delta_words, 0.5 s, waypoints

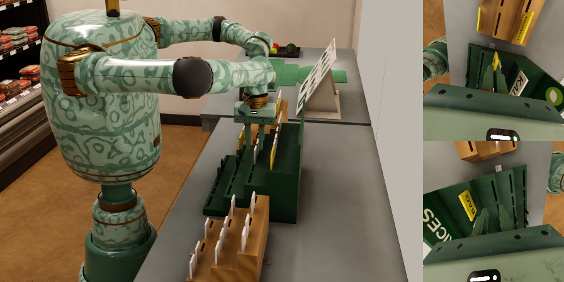R 113 573 1303, 0 100 0, -98 0 20, 24. L 147 569 1615, 0 100 1, 98 0 -21, 4. Base. Camera 778, -1 39 92, 100 1 0

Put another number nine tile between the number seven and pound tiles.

R left 20 up 1 near 158 tipaway 0 L left 22 up 14 near 194 tipnear 1 close 4
